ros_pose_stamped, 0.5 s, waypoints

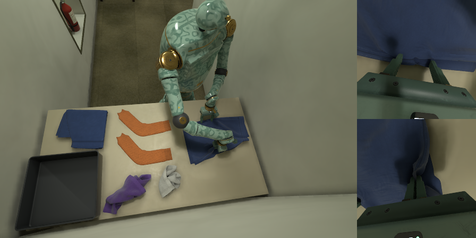R 539 -190 27, -1 -1 -100, 88 -48 0, 3. L 358 -95 24, 28 -20 -94, -51 -86 3, 69. Base. Camera 544 -691 1186, -25 35 -90, 66 74 10
right_pose: {position: {x: 0.5390, y: -0.1895, z: 0.0273}, orientation: {x: 0.860, y: 0.511, z: -0.005, w: 0.001}}
right_gripper: {position: 0.0031}
left_pose: {position: {x: 0.3582, y: -0.0954, z: 0.0237}, orientation: {x: 0.950, y: -0.257, z: 0.165, w: 0.059}}
left_gripper: {position: 0.0689}
base: {forward: 0.0000, left: 0.0000, turn_left: 0.000}

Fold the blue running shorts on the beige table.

right_pose: {position: {x: 0.5303, y: -0.1855, z: 0.0273}, orientation: {x: 0.859, y: 0.511, z: -0.006, w: 0.000}}
right_gripper: {position: 0.0000}
left_pose: {position: {x: 0.3519, y: -0.0916, z: 0.0233}, orientation: {x: 0.951, y: -0.257, z: 0.164, w: 0.059}}
